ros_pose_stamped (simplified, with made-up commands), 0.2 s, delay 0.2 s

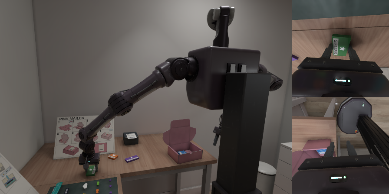R 228 -211 120, -3 34 -94, -100 -8 0, 40. L 339 626 15, 32 -7 -94, 19 98 -1, 50. Base. Camera -559 563 602, 94 -29 -15, -29 -96 2
right_pose: {position: {x: 0.2280, y: -0.2114, z: 0.1204}, orientation: {x: -0.724, y: 0.668, z: 0.128, w: 0.117}}
right_gripper: {position: 0.0396}
left_pose: {position: {x: 0.3392, y: 0.6256, z: 0.0149}, orientation: {x: 0.094, y: 0.981, z: -0.020, w: 0.167}}
left_gripper: {position: 0.0499}
base: {forward: 0.0000, left: 0.0000, turn_left: 0.000}

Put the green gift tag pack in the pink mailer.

right_pose: {position: {x: 0.2283, y: -0.2111, z: 0.1204}, orientation: {x: -0.724, y: 0.667, z: 0.128, w: 0.118}}
left_pose: {position: {x: 0.3381, y: 0.6263, z: 0.0469}, orientation: {x: 0.094, y: 0.981, z: -0.020, w: 0.167}}
left_gripper: {position: 0.0473}
base: {forward: 0.0000, left: 0.0001, turn_left: 0.000}
